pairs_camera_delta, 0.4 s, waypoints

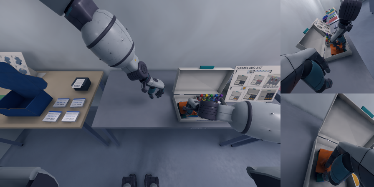R 350 136 702, 0 65 76, 33 -72 61, 5, tips 21 40 153, 24 76 155, 9 54 93. L 102 17 645, 0 64 77, -94 27 -22, 21, tips 22 -37 153, 30 -79 155, 6 -78 154. Base. Head 0 50. Camera 671, 0 -64 -77

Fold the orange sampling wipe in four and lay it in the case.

R: position x=+0 y=+0 z=+0 grip=-5 thumb thumb_x=+0 thumb_y=+5 thumb_z=+0 index index_x=+1 index_y=-6 index_z=+0 middle middle_x=+0 middle_y=+0 middle_z=+0 | L: position x=+0 y=+0 z=+0 grip=-1 thumb thumb_x=+0 thumb_y=+1 thumb_z=+0 index index_x=+0 index_y=+0 index_z=+0 middle middle_x=+0 middle_y=+0 middle_z=+1 | base forward=+0 left=+0 turn_left=+0.0 | head pan=-0.1 tilt=+0.0
